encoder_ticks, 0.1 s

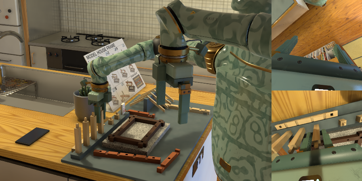R joints 75 78 -82 94 115 -95 -92, 411 -494 97, 0 1 -100, -69 -73 -1, 31. L joints 137 29 -107 100 162 -109 100, 398 117 379, 0 0 -100, 0 100 0, 110. Torso joints 426. Base. Camera 771 872 732, -33 -88 -34, -94 35 1
2900,2941,1114,3114,3353,962,996,31,3604,2378,826,3190,3895,811,3188,110,426,0,0,2048

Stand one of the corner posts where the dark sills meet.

2901,2941,1114,3113,3354,961,1002,0,3604,2378,826,3190,3895,811,3188,110,426,0,0,2048
